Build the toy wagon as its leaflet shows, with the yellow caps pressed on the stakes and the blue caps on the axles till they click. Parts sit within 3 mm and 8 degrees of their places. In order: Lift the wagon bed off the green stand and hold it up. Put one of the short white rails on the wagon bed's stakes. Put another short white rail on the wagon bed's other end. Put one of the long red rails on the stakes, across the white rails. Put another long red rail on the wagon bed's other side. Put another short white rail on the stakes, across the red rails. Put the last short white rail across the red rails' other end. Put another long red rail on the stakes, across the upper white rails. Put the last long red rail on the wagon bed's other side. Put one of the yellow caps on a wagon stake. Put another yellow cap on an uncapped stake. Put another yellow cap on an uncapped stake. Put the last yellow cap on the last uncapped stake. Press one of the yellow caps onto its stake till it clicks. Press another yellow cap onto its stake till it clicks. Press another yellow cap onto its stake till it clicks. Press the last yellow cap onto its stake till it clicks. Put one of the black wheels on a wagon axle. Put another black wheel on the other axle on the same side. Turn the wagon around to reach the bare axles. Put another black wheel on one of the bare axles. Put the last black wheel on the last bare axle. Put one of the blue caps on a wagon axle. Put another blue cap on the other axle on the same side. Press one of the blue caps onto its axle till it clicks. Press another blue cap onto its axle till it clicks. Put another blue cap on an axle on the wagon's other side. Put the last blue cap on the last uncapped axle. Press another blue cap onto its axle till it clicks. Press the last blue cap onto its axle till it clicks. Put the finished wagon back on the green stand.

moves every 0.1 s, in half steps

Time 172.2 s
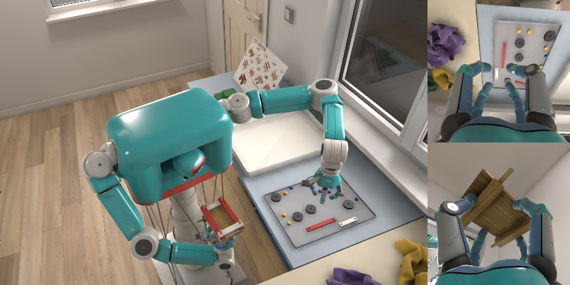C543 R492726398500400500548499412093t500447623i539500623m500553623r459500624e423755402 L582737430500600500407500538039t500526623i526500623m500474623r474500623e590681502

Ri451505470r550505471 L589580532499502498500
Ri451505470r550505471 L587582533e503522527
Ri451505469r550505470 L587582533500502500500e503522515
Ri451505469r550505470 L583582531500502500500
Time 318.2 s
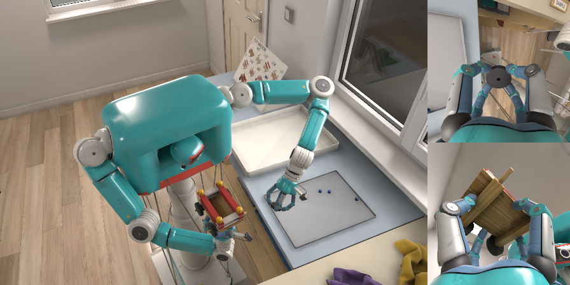C543 R492710398500400500452500588093t500447623i539500623m500553623r459500624e423746413 L542758436457584467476454415038t500525622i525500622m500474622r474500622e590688518

Ri451503471r549503471 L462420417468512538500
Ri451503471r549503471 L457414428466512539500
Ri451503471r549503471 L452408436463512542500
Ri451503471r549503471 L455406443462512544500
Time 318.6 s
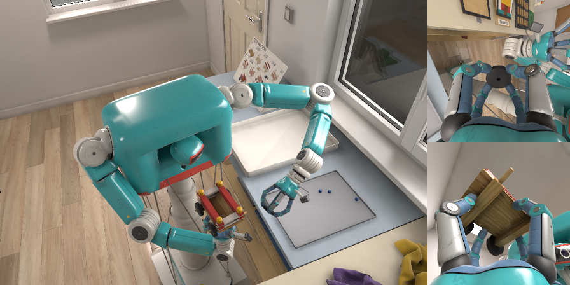C543 R492710398500400500452500588093t500447623i539500623m500553623r459500624e423746413 L532739420432557453486428432038t500525622i525500622m500474622r474500622e589694513

Ri451503471r549503471 L460404450461512545500
Ri451503471r549503471 L471406452461514545500
Ri451503471r549503471 L482408452461514545500
Ri451503471r549503471 L481418450463512542500
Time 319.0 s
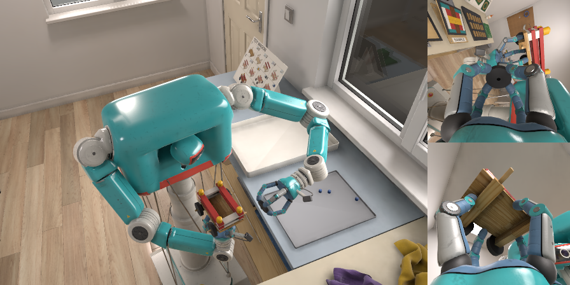C543 R492710398500400500452500588093t500447623i539500623m500553623r459500624e423746413 L526718409415517450508411456038t500525622i525500622m500474622r474500622e586709508

Ri451503471r549503471 L468432449470510534500
Ri451503471r549503471 L456456455481506522500
Ri451503471r549503471 L451476466
Ri451503471r549503470 L463490481497500502500
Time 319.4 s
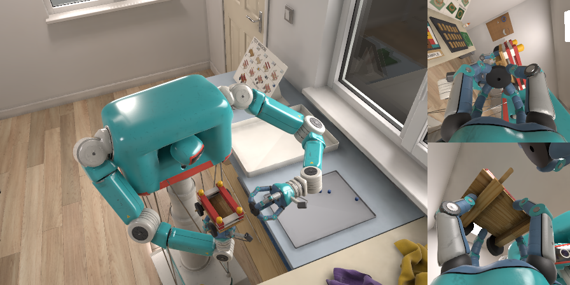C543 R492711398500400500452500588093t500447623i539500623m500553623r459500624e423746413 L517710400412499453519408466038t500525622i525500622m500474622r474500622e580719496

Ri451503471r549503470 L484496494
Ri451503471r549503471
Ri451503471r549503471
Ri451503471r549503471
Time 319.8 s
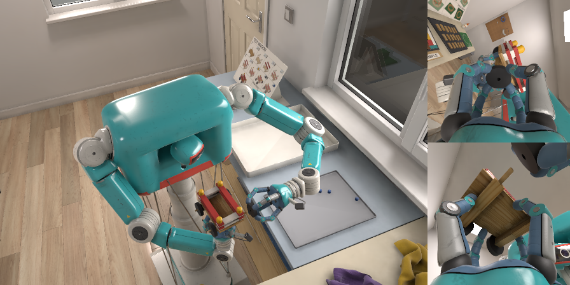C543 R492711398500400500452500588093t500447623i539500623m500553623r459500624e423746413 L516710400412499453519408467038t500525622i525500622m500474622r474500622e579720495

Ri451503471r549503470
Ri451503471r549503470 L499498503
Ri451503471r549503470
Ri451503471r549503471 L498498504
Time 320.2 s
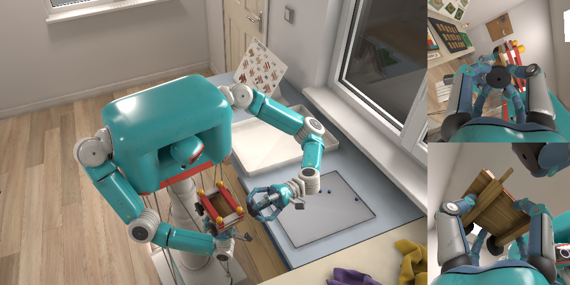C543 R492711398500400500452500588093t500447623i539500623m500553623r459500624e423746413 L516710400412499453519408466038t500525622i525500622m500474622r474500622e579720495

Ri451503471r549503471
Ri451503471r549503470
Ri451503471r549503470
Ri451503471r549503470
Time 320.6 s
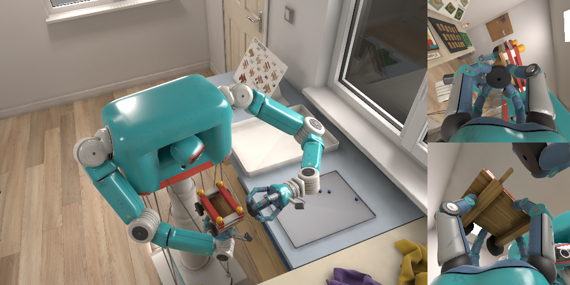C543 R492711398500400500452500588093t500447623i539500623m500553623r459500624e423746413 L516710400412499453519408466038t500525622i525500622m500474622r474500622e579720495

Ri451503471r549503470
Ri451503471r549503470
Ri451503471r549503470 L496494498
Ri451503471r549503470 L492492496501500497500
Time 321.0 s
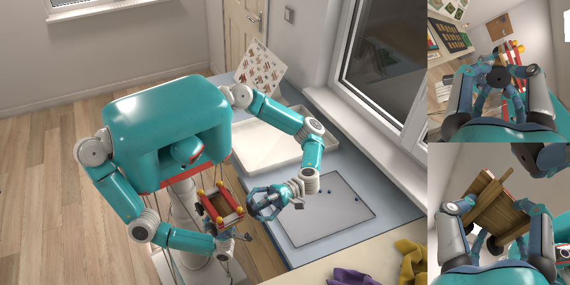C543 R492710398500400500452500588093t500447623i539500623m500553623r459500624e423746413 L516709399412499453519408466038t500525622i525500622m500474622r474500622e579720495

Ri451503471r549503470 L487494494
Ri451503471r549503470 L484496494
Ri451503471r549503470 L483496492
Ri451503471r549503470 L483496492
